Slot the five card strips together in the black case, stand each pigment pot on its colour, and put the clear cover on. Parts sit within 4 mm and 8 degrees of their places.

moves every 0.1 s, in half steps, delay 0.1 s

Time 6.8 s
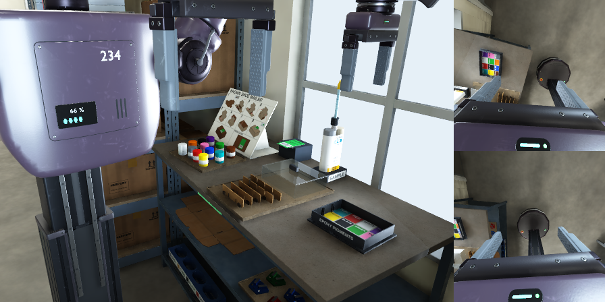C521 R494522345500600500423500436110e408450364 L562530416500600500423500436110e510460472

L506506499498502496500
L508508499498502496500
L513512497497502495500
L515516494495504491500e520520514
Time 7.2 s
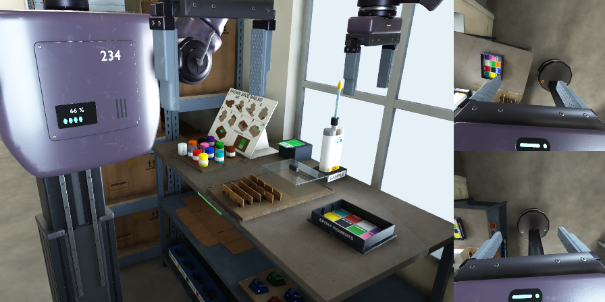C521 R494522345500600500423500436110e408450364 L565532416502600499422501437110e511461473

L519518492493504489500e523524519
L522520489492504488500e523526519
L525522485491504485500e523528519
L528524479488504483500e525534520
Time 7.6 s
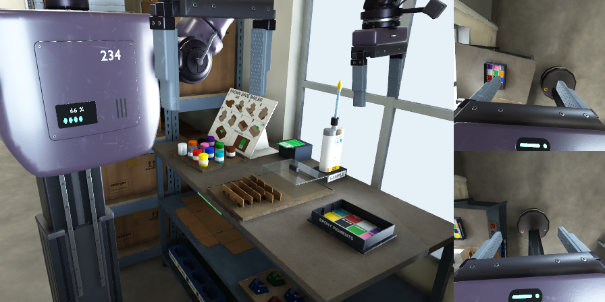C521 R494522345500600500423500436110e408450364 L570537414511599493420504440110e515466478

L528524472484502482500e527538524
L531522466481502482500e527544524
L530518460478500479500e529550524
L529512452475498477500e529556524
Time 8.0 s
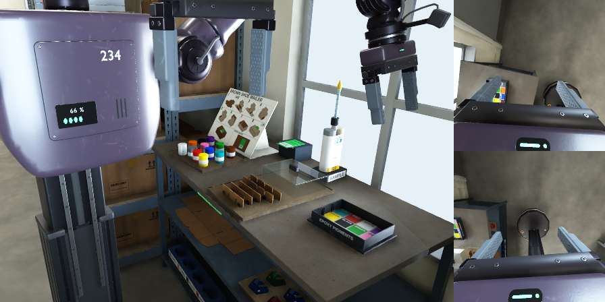C521 R494522345500600500423500436110e408450364 L578543407524595481420508440110e521475483

L529506446471498476500e528560523
L526500443466494478500e528564520
L524490439462490477500e526570522
L521480437458488476500e526580519
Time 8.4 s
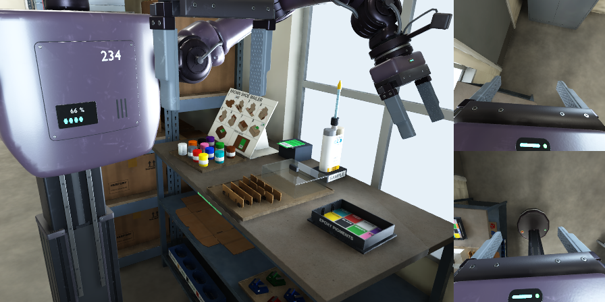C521 R494522345500600500423500436110e408450364 L585544394541583461424507435110e526488489

L518468437454484478500e524584515
L516456443450480480500e520584511
L514444452446476481500e516586505
L509436464442472486500
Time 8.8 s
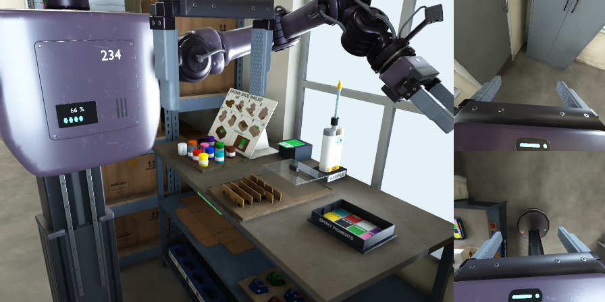C521 R494522345500600500423500436110e408450364 L590536381560556443434493425110e531506493

L506430479439468489500
L505426497435466494500e503604490
L504426514433462497500e500606484
L503434534433458502500e496600476
